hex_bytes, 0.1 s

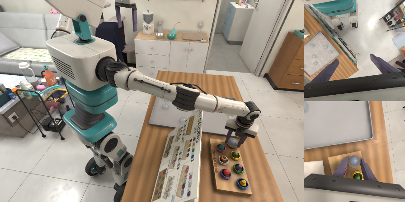R 421 728 549, 7 99 12, 88 0 -48, 48. L -159 313 1140, 0 100 0, -77 0 64, 128. Base. Camera 781, 0 63 78, 100 0 0

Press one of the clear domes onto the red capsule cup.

8008008008008008008A8800800800800800800000800800800
